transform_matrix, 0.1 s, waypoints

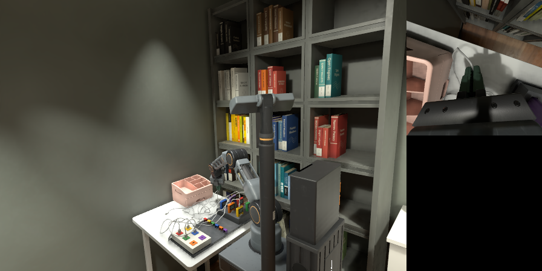R 610 -256 94, 15 -28 -95, -89 -46 0, 3. Base. Camera -495 832 762, 74 -65 -18, -67 -74 -6
matrix: 0.435 -0.888 0.148 0.610 -0.842 -0.459 -0.283 -0.256 0.319 -0.001 -0.948 0.094; gripper: 0.003
base: 0.000 0.000 0.000

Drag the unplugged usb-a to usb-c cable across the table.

matrix: 0.429 -0.896 0.114 0.612 -0.868 -0.444 -0.224 -0.256 0.251 -0.003 -0.968 0.077; gripper: 0.002
